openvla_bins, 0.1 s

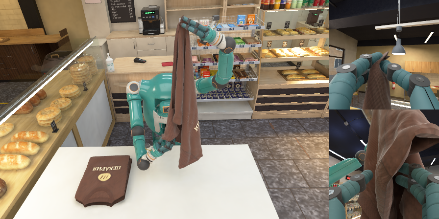R 34 145 1179, 66 -71 -27, 23 52 -82, 35, tips 0 -26 145, 12 26 146, -12 26 146. L 76 -344 858, -86 -25 -45, -28 -51 82, 0, tips 0 2 145, 12 -10 150, -12 -13 143. Base. Camera 1910, -5 -84 -54

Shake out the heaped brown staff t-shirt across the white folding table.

128 128 128 128 128 128 52 128 129 128 128 127 128 128 127 128 128 128 128 128 128 128 0 128 128 128 128 128 128 128 128 128 128 128 128
